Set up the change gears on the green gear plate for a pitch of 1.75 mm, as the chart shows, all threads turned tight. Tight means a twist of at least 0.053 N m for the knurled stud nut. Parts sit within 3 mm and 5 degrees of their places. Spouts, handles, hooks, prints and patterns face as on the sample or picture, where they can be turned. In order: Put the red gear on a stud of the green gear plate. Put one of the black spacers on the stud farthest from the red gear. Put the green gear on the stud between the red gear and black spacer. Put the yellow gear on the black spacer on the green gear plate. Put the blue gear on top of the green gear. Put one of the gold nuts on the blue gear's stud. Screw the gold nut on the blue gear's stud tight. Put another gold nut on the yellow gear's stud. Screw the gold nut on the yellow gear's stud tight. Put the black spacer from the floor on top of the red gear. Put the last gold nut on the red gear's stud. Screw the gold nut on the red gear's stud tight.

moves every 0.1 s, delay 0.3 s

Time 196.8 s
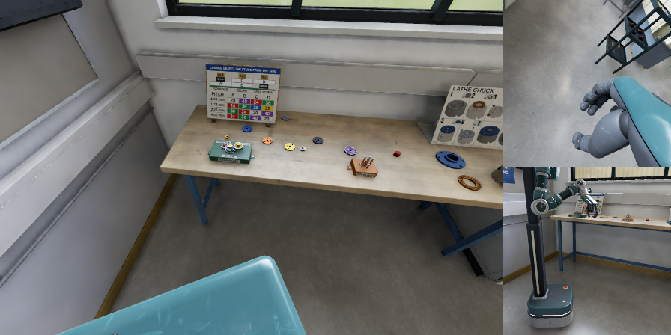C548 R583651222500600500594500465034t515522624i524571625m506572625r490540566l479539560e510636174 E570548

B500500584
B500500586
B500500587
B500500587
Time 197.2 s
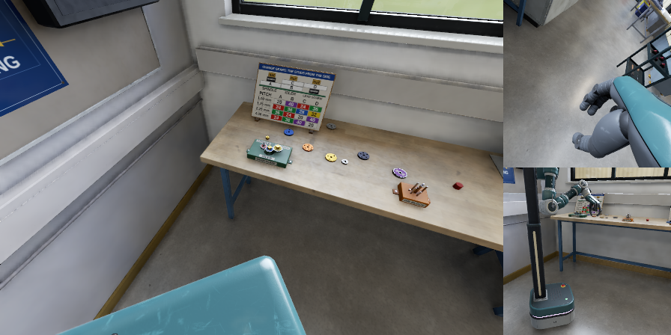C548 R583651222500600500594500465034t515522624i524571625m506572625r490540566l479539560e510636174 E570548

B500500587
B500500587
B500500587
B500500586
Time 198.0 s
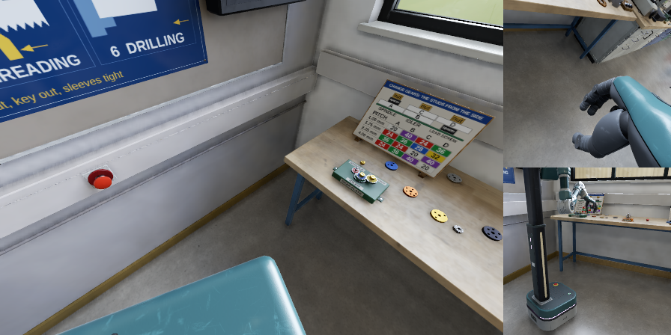C548 R583651222500600500594500465034t515522624i524571625m506572625r490540566l479539560e510636174 E570548

B500500576
B500500573
B500500569
B500500565
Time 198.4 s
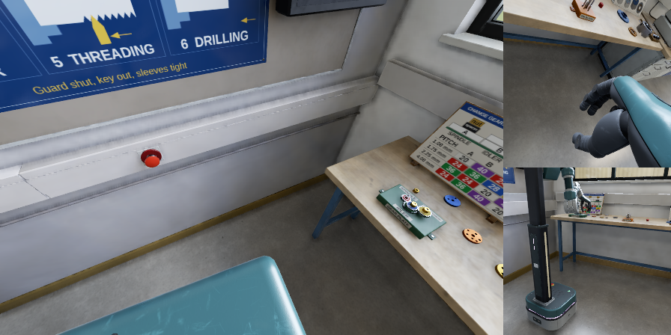C548 R583651222500600500594500465034t515522624i524571625m506572625r490540566l479539560e510636174 E570548

B500500561
B500500557
B500500552
B500500547
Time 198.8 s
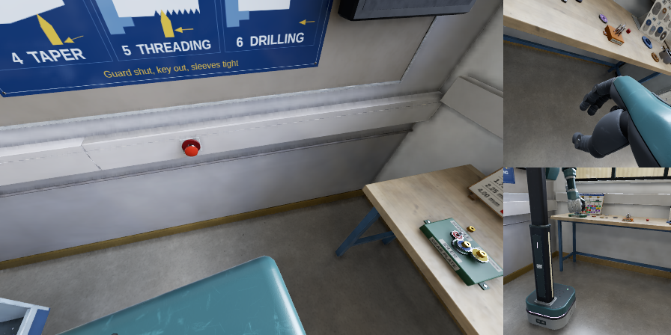C548 R583651222500600500594500465034t515522624i524571625m506572625r490540566l479539560e510636174 E570548

B500500542
B500500537
B500500532
B500500526
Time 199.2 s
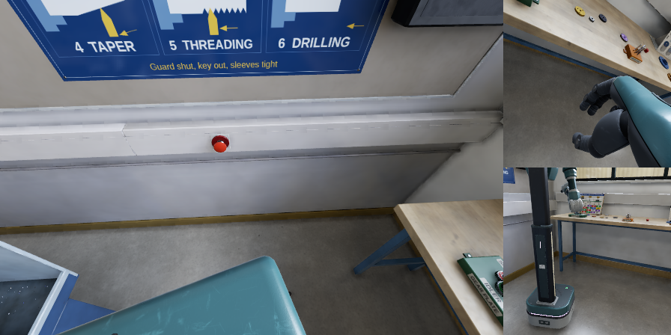C548 R583651222500600500594500465034t515522624i524571625m506572625r490540566l479539560e510636174 E570548

B500500520
B500500514
B500500508
hold
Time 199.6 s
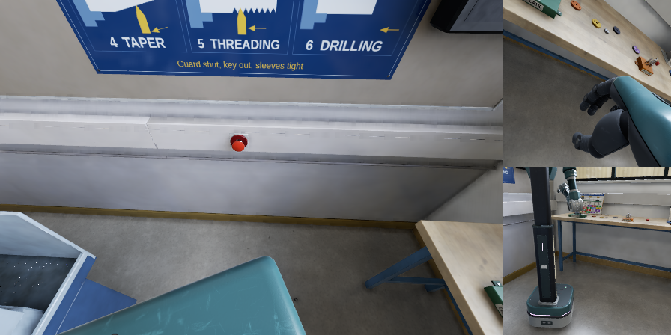C548 R583651222500600500594500465034t515522624i524571625m506572625r490540566l479539560e510636174 E570548

hold
hold
E509502
E527505
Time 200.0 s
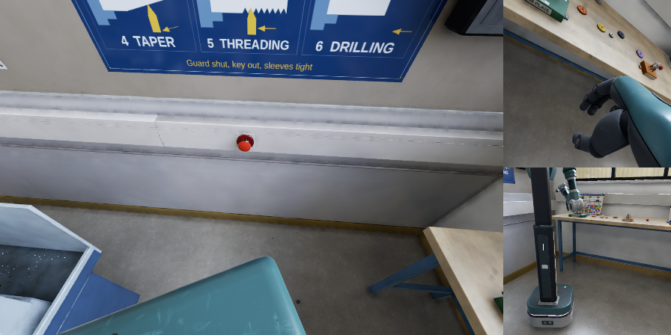C548 R583651222500600500594500465034t515522624i524571625m506572625r490540566l479539560e510636174 E570548

E542508
E540508
hold
hold
hold
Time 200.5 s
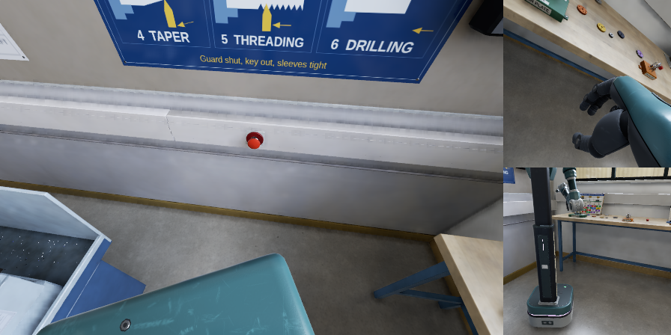C549 R582650215500600500590500457034t515522624i524571625m506572625r490540566l479539560e505635173 E575549

hold
hold
hold
hold
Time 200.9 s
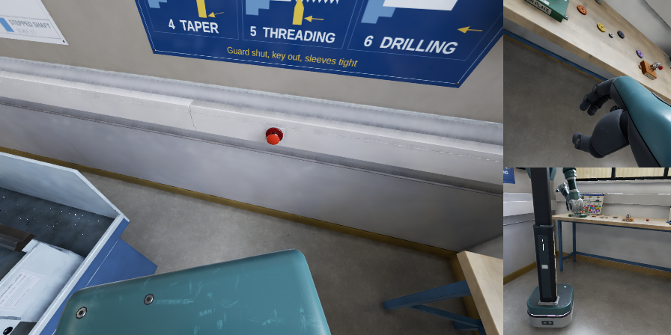C550 R580650208500600500586500449034t515522624i524571625m506572625r490540566l479539560e500635173 E580550

E495500
E479501
E454501
E424503
E396504
E371505
E351505
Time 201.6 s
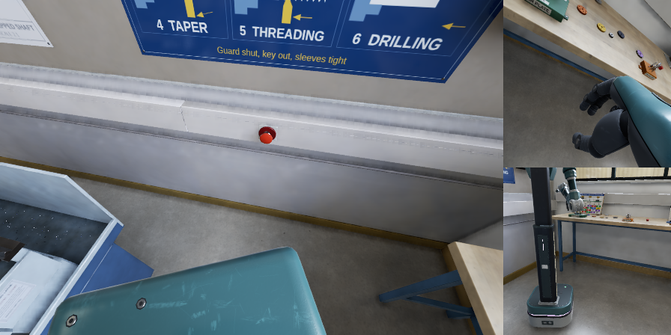C550 R582650214500600500590500456034t515522624i524571625m506572625r490540566l479539560e504635173 E576550

E337506
E329506
E328506
E333506
